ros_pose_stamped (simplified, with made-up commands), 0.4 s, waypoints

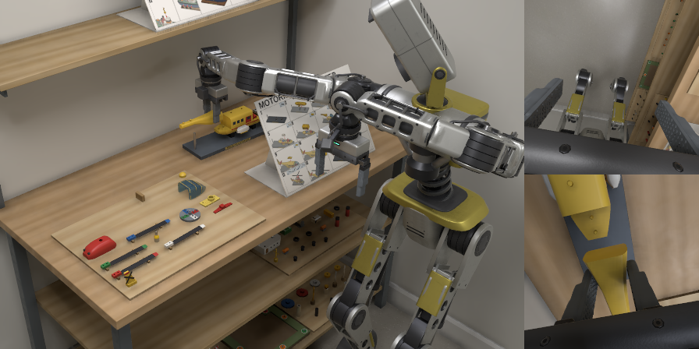R 157 -716 122, 0 0 -100, 6 100 0, 35. L 402 1 322, 0 0 -100, 0 -100 0, 110. Base. Camera 1505 817 1200, -61 -59 -54, -70 71 2
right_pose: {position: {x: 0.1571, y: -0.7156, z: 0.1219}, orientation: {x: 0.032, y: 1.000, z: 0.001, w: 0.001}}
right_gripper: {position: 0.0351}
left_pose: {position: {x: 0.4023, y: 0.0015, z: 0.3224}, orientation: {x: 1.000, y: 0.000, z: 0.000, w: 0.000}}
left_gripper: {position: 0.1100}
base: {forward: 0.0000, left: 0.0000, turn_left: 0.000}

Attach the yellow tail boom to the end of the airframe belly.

right_pose: {position: {x: 0.1195, y: -0.7277, z: 0.1035}, orientation: {x: 0.038, y: 0.999, z: 0.000, w: -0.001}}
right_gripper: {position: 0.0253}
left_pose: {position: {x: 0.4026, y: 0.0018, z: 0.3224}, orientation: {x: 1.000, y: 0.000, z: 0.000, w: 0.000}}
base: {forward: 0.0001, left: 0.0000, turn_left: 0.000}
